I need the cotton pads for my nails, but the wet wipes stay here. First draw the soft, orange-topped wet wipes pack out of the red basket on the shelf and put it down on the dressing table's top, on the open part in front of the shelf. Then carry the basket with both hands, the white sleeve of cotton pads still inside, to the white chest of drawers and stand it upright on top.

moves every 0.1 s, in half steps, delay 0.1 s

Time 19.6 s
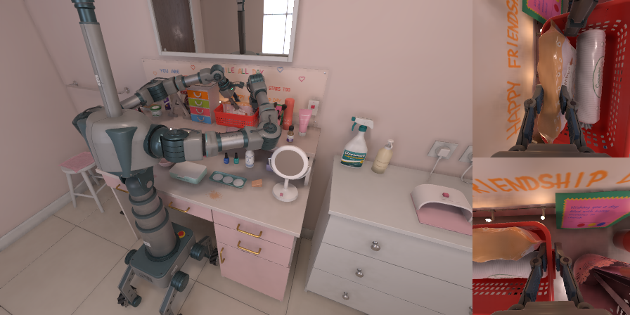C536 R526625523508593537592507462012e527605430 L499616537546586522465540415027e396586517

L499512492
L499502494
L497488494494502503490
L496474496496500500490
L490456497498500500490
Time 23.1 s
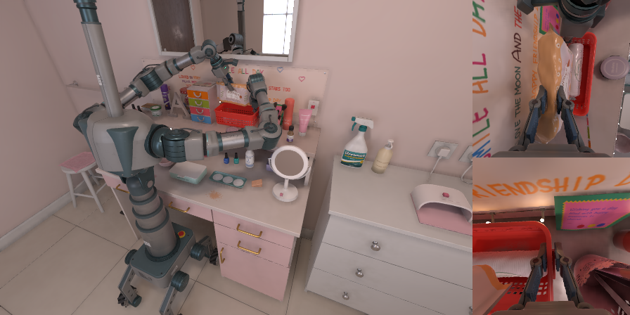C536 R526625524509593537592507461011e527605430 L490588528545587520464538415015e389569516

L454494413
L447500412
L442502416e478504519
L426508436496504502500e467514530
L411516458494506503500e452516540
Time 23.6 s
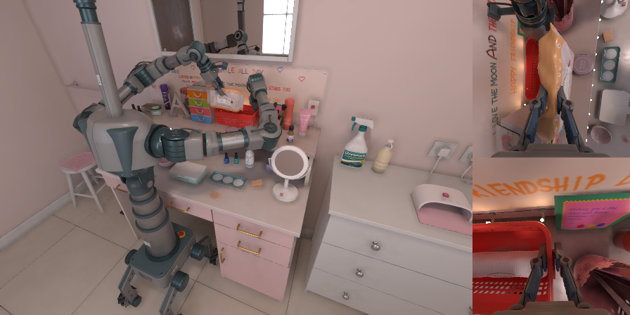C536 R526625524509593537592507461011e526605430 L479587508545587520464538415015e382568521

L396520488494510503500
L390524509495512505500
L388524521493512505500
L388526523493510505500
L390526523493510505500
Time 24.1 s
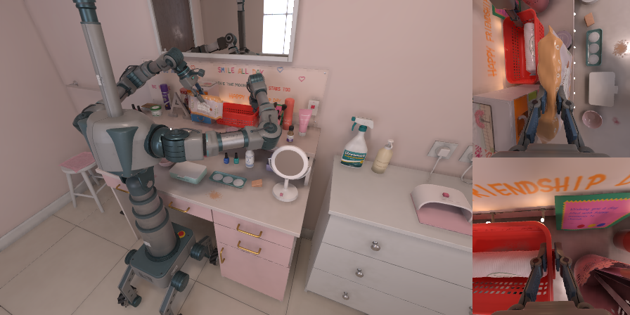C536 R526625524509593537592507461011e526605430 L452594506545588513456534417015e361574534

L390526523495510505500
L390524523495512505500
L388526523495512505500
L390526523493512505500
L390530521493512505500
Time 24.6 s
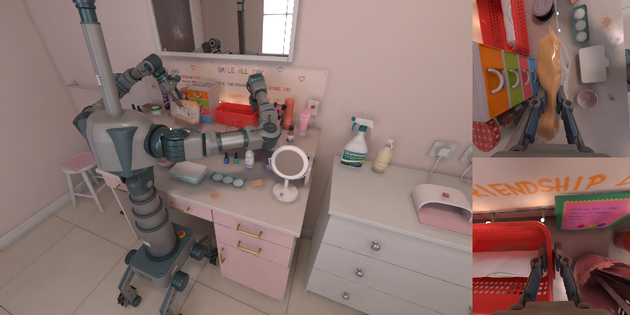C536 R526625524509593537592507461011e527605430 L420602513544590504447529421015e328588541

L389532517495512505500
L389534515495512505500
L391534513496512504500
L391538511498512502500
L392540509498512500500
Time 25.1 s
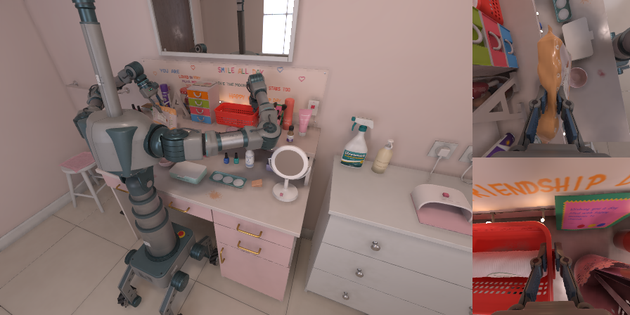C536 R526625524509593537592507461011e527605430 L394611517541591497439525425015e303598536

L392542507498512500500
L392544505500512500500
L394546502500512500500
L393546500500512502500
L395548498500512502500
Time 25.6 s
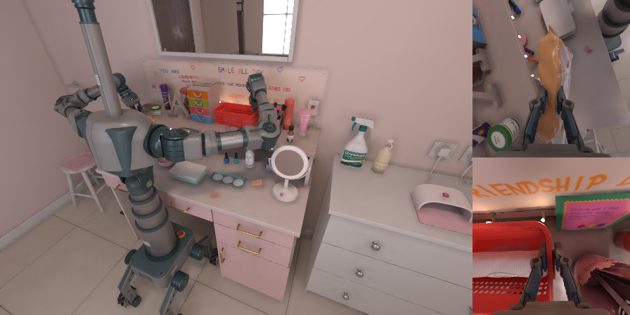C536 R526625524509593537592507461011e527605430 L366624519542591492431526432015e270604511

R500496498 L397550498500514500500e433460371
L403554497500514500500e454464387
L421560497502510500500e471466409
L443570497504506498500e487474437
L465578496505504495500
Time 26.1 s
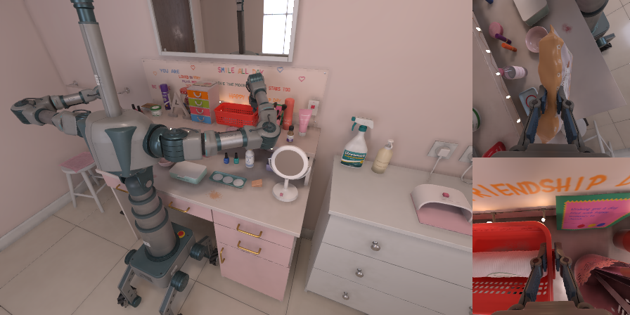C536 R526624524509593537592506461011e526605430 L341640519541590488424527440015e253593478

L481580496505502495500
L493578495505500495500
L497572494505500495500
L500554496
L500536496502500498500
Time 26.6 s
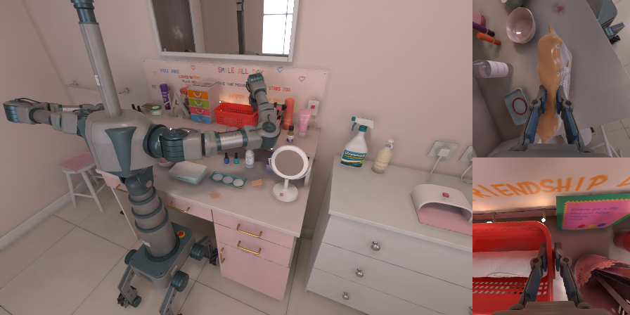C536 R526625524509593537592507461011e526605430 L336664518546588491425533443015e253591474

L500526496
L500522496
L500510498
hold
hold
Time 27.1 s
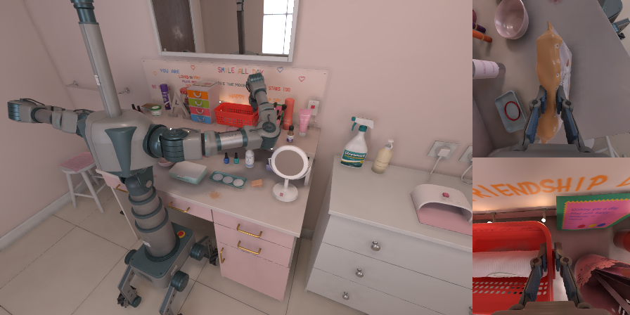C536 R526625524509593537592507461011e526605430 L336670518547588492425534443015e253591475

hold
L500498498502500502540
L500500498502500500540
L502498496500500500540
L502496496500500500540
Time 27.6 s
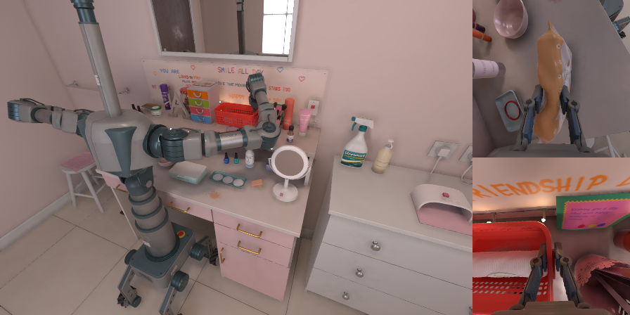C536 R526625524509593537592507461011e526605430 L336670518546588493425535443038e253591475

L500496498500500500533
hold
L500498498
hold
hold
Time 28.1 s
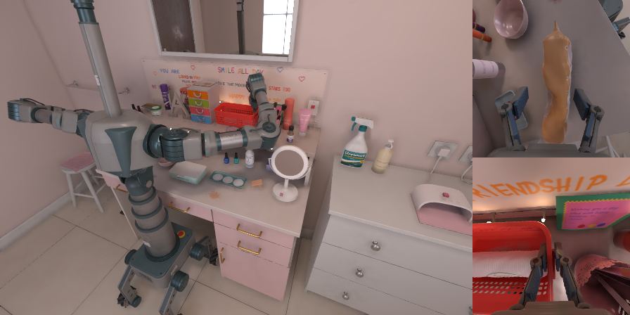C536 R526625524509593537592507461011e526605430 L336670518546588492425534443080e253591475

hold
L500484500
L498462500
L496438502
L495418505e493498473
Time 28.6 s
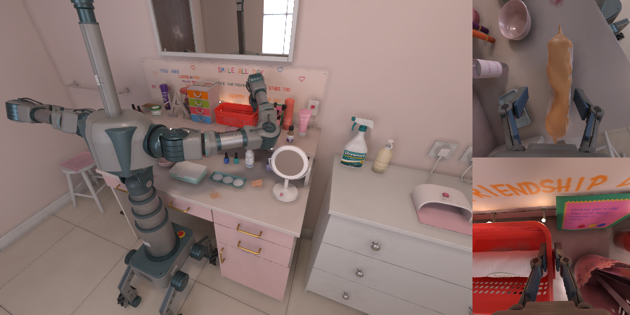C536 R526625524509593537592507461011e526605430 L336663519546588493425534443080e253590473

L500410504e496504482
L512408503e496508496
L533412504498496500500
L557418503496490502500
L579428503495488505500
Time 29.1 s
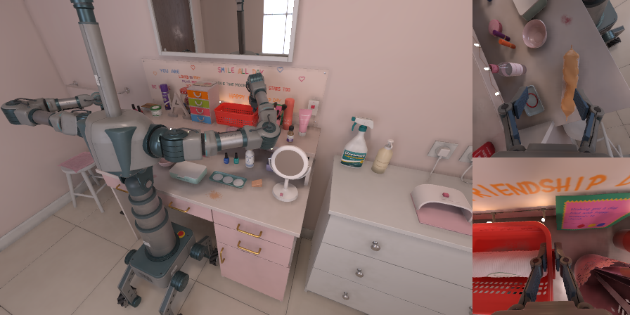C536 R526624524509593537592507461011e526605431 L340642520545589493426533442080e252591471

L595436501495488505500
L603440500495488505500
L605440500495486505500
L606440498494486503500e610536650
L606442496496486502500e628514634
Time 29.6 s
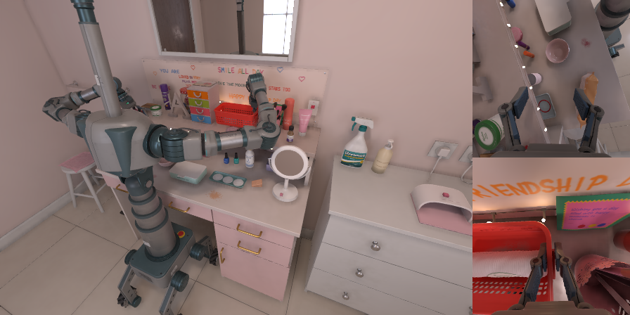C536 R526625524509593537592507461011e526605430 L365626520541591493432526432080e266603506

L608446491496488504500e637498617
L607450487496488504500e638480595
L607454483496488504500
L606458479496488502500
L606462478498488502460
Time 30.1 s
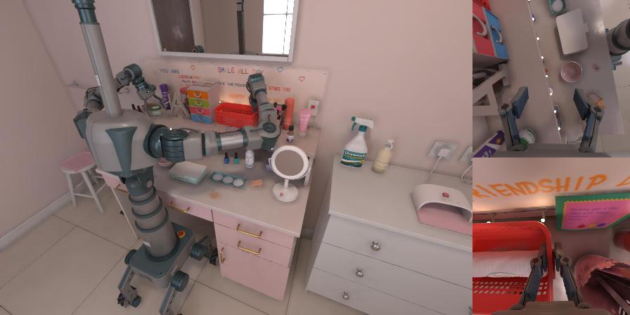C536 R526625524509593537592507461011e527605430 L394613518537593494439519423080e301601535

L606468476498488502460
L607472471500488500460
L607476467500488500463
L607480465500488500500e608462495
L607482465500488498500
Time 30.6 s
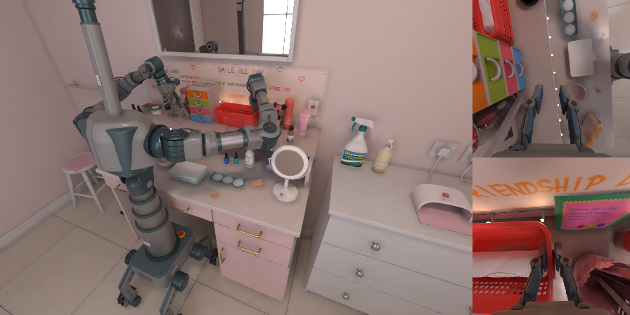C536 R526625524509593537592507461011e527605430 L423606511534594496447516417029e335590542

L604484464500490498500
L604484464500490498500
L604484464500490498500
L605484466500490500500
L602486474500490500500
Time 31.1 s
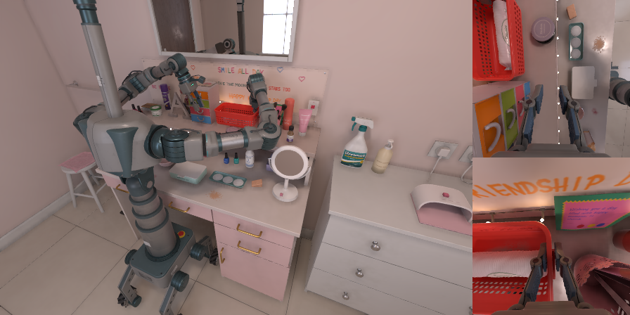C536 R526625524509593537592507461011e527606431 L452602501533594498455514412029e365580535

L600494490500490498500
L585502518500492498500
L564512551
L548520569
L537526576500500496500
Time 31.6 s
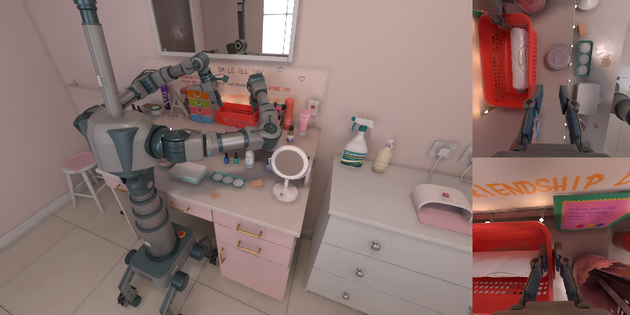C536 R527625524509593537592507461011e527606431 L476603504531595500461512409029e385577523

L528532565
L519536542
L513542523
L509544511
L509542505
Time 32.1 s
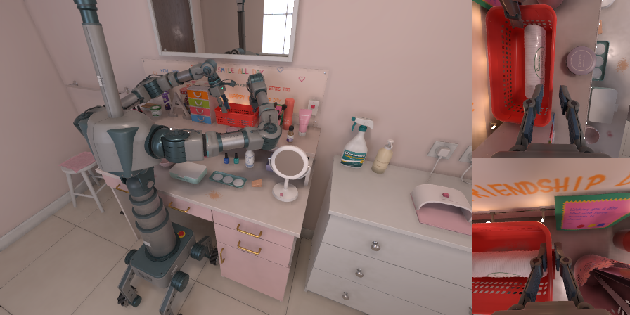C536 R526625524509593537592507461011e526606431 L483613516532595499461512409029e388583523

L508540501
L504528500
L498512500
hold
hold
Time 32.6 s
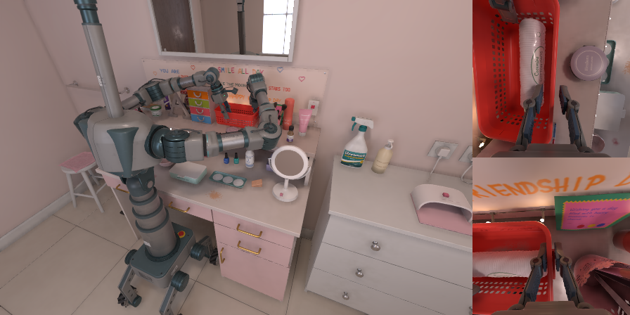C536 R526625524509593537592507461011e527606431 L486621517532595499461513409029e389588523

L498496498500500500470
hold
hold
hold
hold
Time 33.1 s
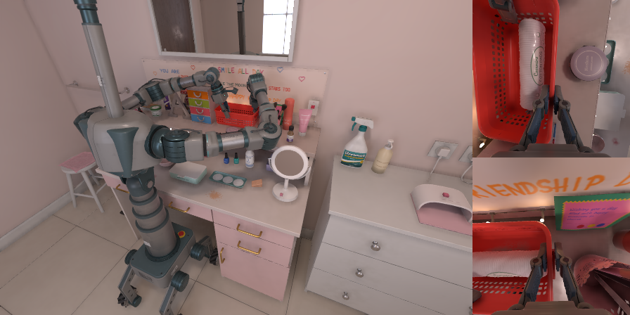C536 R526625524509593537592507461011e527606431 L486621517532595499461513409006e390588523

hold
hold
hold
R496476496 L496476496
R495456493 L493456495
